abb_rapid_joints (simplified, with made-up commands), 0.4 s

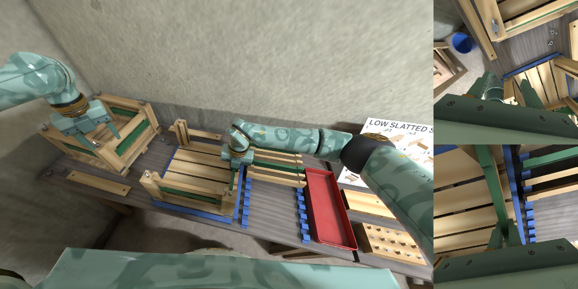R joints 73 20 -92 93 -141 99 55, 428 -52 912, 0 0 -100, -17 -99 0, 12. L joints 93 74 -87 111 127 -112 -65, 409 382 1082, 0 0 -100, 66 -75 0, 66. Torso joints 401. Base. Camera 122 4 1433, 64 3 -77, 5 -100 0
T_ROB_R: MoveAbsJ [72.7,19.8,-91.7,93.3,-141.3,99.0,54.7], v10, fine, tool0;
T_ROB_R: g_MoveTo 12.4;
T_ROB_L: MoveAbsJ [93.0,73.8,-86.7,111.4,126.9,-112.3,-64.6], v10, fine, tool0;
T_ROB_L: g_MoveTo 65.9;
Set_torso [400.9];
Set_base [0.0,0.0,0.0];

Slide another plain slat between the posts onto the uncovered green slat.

T_ROB_R: MoveAbsJ [72.7,19.7,-91.8,93.0,-141.3,98.9,54.6], v10, fine, tool0;
T_ROB_R: g_MoveTo 26.4;
Set_base [-0.1,0.0,0.0];
